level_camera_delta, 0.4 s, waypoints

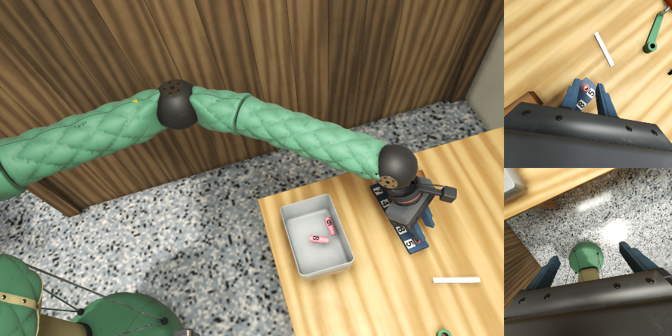R -201 662 7, 0 100 0, 11 0 -99, 110. L 243 873 315, 38 87 -33, -65 0 -76, 30. Camera 956, -15 85 50, 99 17 0

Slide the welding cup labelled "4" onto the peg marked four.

R501501500 L501514499500500500500
